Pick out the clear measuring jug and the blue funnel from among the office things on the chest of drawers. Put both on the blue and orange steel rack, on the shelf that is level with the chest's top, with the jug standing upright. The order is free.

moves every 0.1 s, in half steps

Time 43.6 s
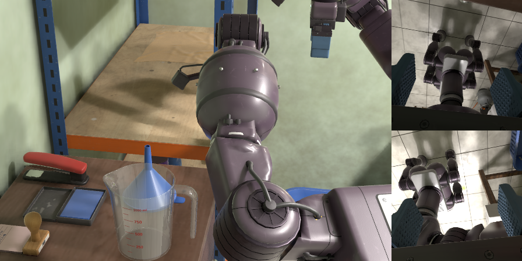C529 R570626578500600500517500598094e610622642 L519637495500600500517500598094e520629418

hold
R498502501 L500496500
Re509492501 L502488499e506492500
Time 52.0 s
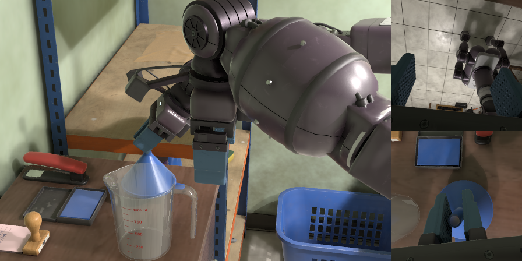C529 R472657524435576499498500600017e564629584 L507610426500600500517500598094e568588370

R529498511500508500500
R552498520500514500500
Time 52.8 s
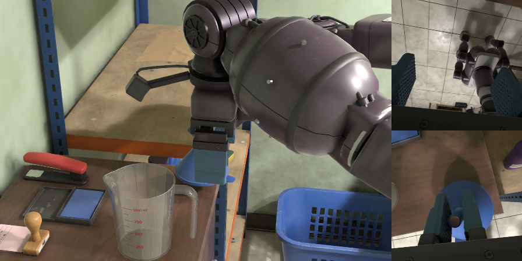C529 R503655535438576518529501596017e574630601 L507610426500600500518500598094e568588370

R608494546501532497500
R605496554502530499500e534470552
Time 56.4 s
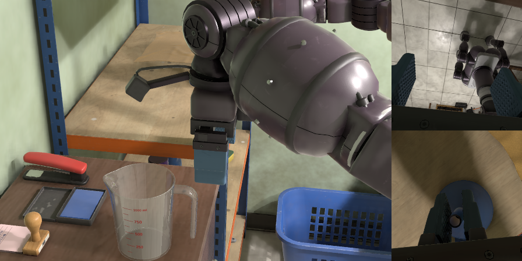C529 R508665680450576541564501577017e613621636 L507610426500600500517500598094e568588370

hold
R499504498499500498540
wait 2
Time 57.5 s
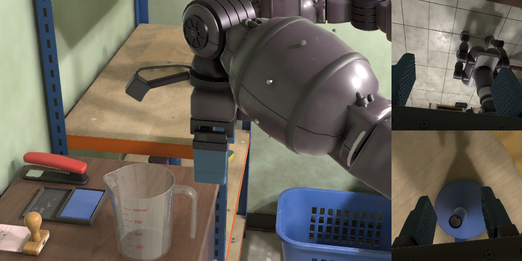C529 R507666680450577541564500577057e613622636 L507610426500600500518500598094e568588370

R510496492500500500503
R521490482500500500510
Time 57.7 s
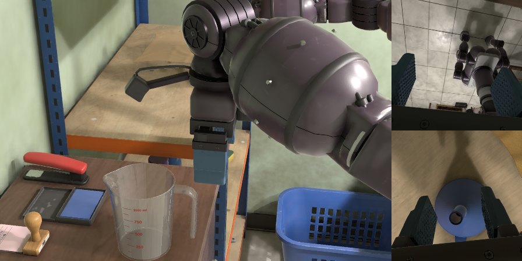C529 R509665679450577541564500577057e614621637 L507610426500600500518500598094e568588370

R540484469
R553478453500498500515
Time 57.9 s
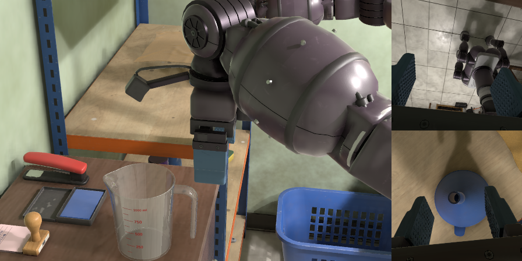C529 R513664675450576541564500577071e618619639 L507610426500600500517500598094e568588370

R558480430497498497500
R555482410495496493500
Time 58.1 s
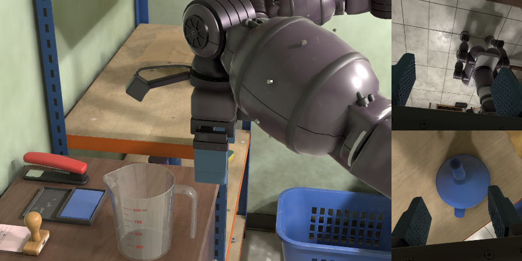C529 R519662667451577540563500578072e625615641 L507609426500600500517500598094e568588369

R545488396492494490500
R540492392491494488503
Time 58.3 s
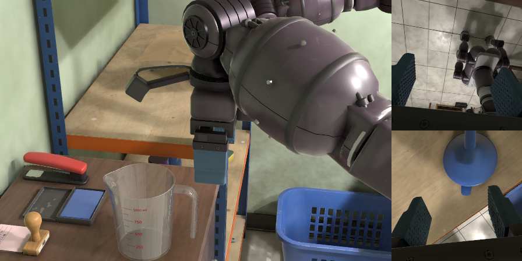C529 R523661657453580537561500579075e630612642 L507610426500600500518500598094e568588370

R536494389490494489500
R536494387490494489500
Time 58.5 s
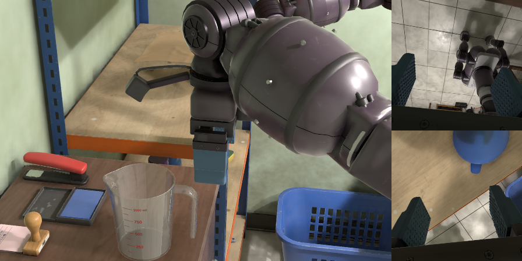C529 R526660648454582535560500580075e632610642 L507610426500600500518500598094e568588370

R533492386489494487500
R533492386491492486503
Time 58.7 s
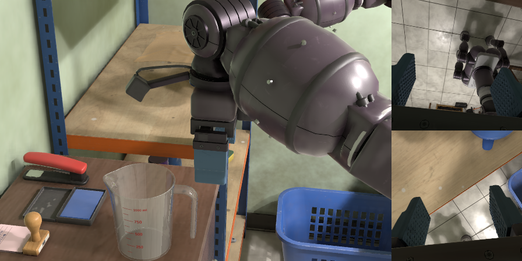C529 R531659634458586530558500581078e633609643 L507610426500600500517500598094e568588370

R531492387491492488500
R529494385491492488500
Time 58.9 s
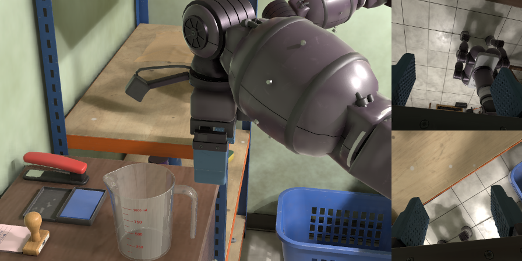C529 R534659623461588526556500583078e632608642 L507610426500600500517500598094e568588370

R522494386492492490500e469498492
R517494383492492490500
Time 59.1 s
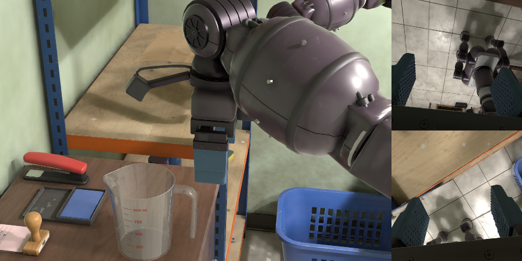C529 R536658611463590523553500585078e629608642 L507610426500600500517500598094e568588370

R513494383495492491500
R510496381495492493500
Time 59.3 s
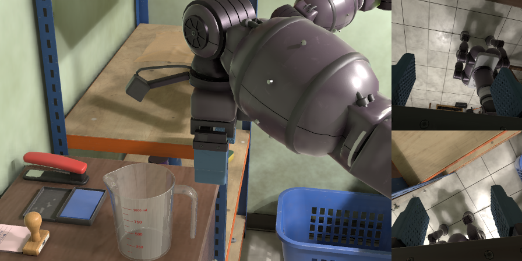C529 R537658599465591521551500586078e625609641 L507610426500600500517500598094e568588370

R502496382496490495500
R496496384496490495503
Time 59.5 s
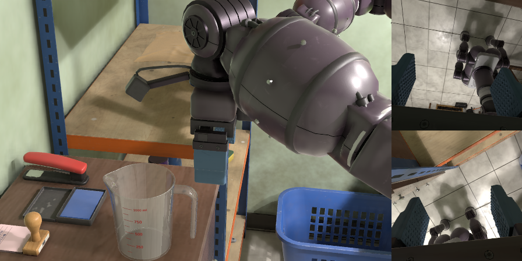C529 R537657587466592519548500588078e618611638 L507610426500600500517500598094e568588370

R490496384499490496500
R486498384499490498500
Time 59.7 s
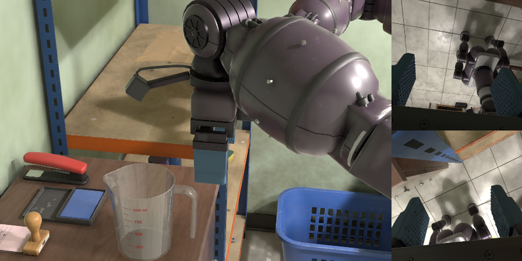C529 R536657576466593517545500589078e610614635 L507610426500600500517500598094e568588370

R480496386500488500500
R478496387500488500500
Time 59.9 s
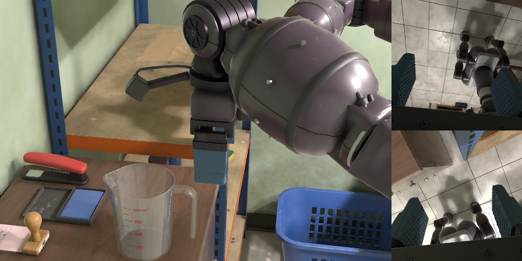C529 R534657564465592516541500591081e601616630 L507610426500600500518500598094e568588370

R478498387500490500500
R477500385498490501500
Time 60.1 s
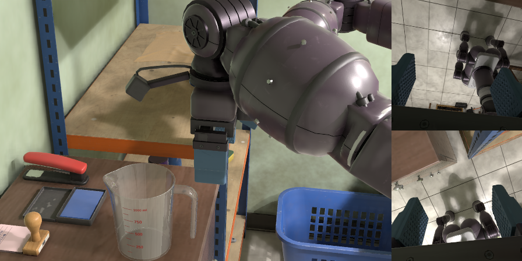C529 R532657552465592515538500592081e592618623 L507610426500600500517500598094e568588370

R475500386498490501500
R474500388500490500500
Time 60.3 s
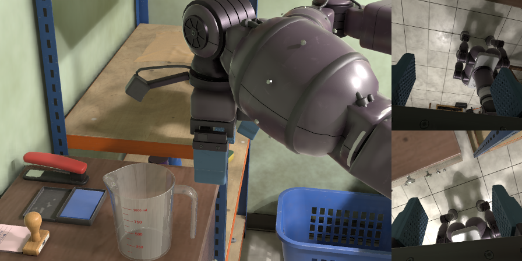C529 R529657541464593513535500594081e583620615 L507610426500600500517500598094e568588370

R474500388500490500500
R474498388500490500500
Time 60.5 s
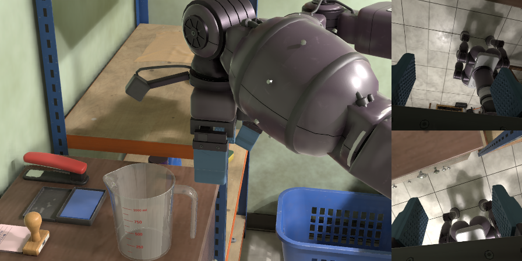C529 R526657530464593512532500595081e576621606 L507610426500600500517500598094e568588370

R474498388500490500500
R472500389500490500500
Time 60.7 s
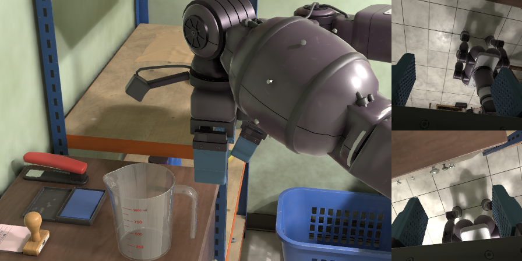C529 R524656518464593511528499596081e570621597 L507610426500600500517500598094e568588370

R472500387498490501500
R472500389498490501500
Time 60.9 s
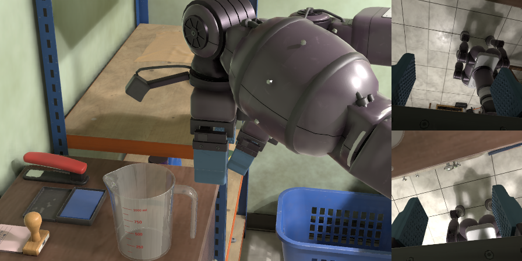C529 R521656507464593510525500597081e565621587 L507610426500600500517500598094e568588370

R472500389498490501500
R471500391500490500500
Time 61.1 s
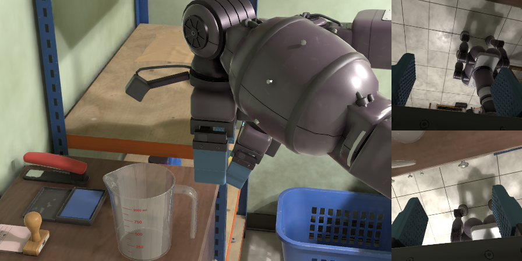C529 R518656495463593508522500598081e561621576 L507610426500600500517500598094e568588370

R475500401500492500500
R478500416500492500500
